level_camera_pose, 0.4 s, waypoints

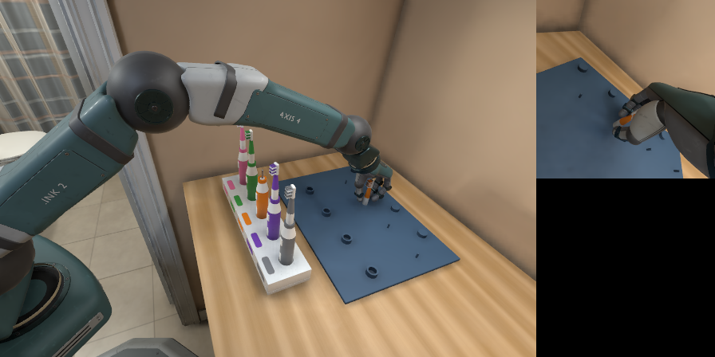R 264 449 522, -1 100 3, 94 0 34, 20, tips 15 29 124, 21 64 125, 4 64 125. Base. Camera 485, 1 61 79, 100 -2 0
R566612380499600503594500534020t500500500i500500500m500500500 B500500500

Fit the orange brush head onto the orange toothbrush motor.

R566612380499600504594499535013t500503500i500496500m500495500
